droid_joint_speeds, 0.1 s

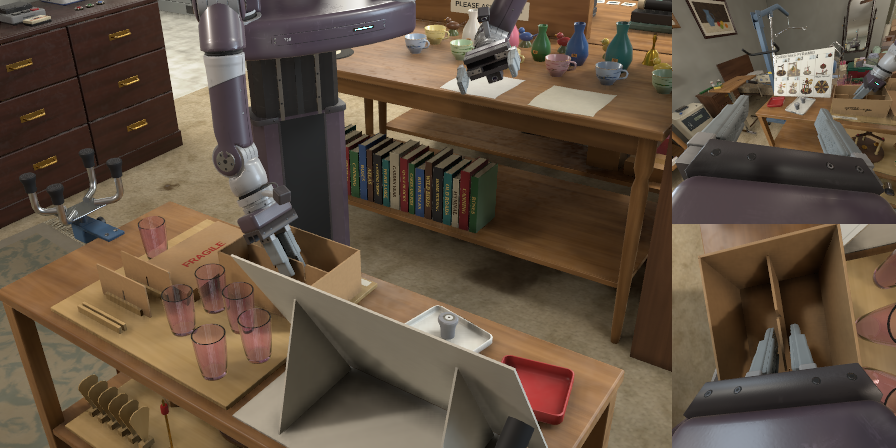R joints 16 55 61 55 118 24 17, 481 -224 65, 43 26 -87, 51 -86 0, 20. L joints 61 55 36 112 -93 -84 135, 349 252 303, 83 -56 -7, -54 -76 -37, 94. Torso joints 884. Base. Camera 1592 -537 796, -82 30 -49, 37 93 -5

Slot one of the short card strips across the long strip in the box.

[0.00, 0.00, 0.00, 0.00, 0.00, 0.00, 0.00, 0.78, 0.00, 0.00, 0.00, 0.00, 0.00, 0.00, 0.00, 0.00, 0.000, 0.000, 0.000, 0.00]
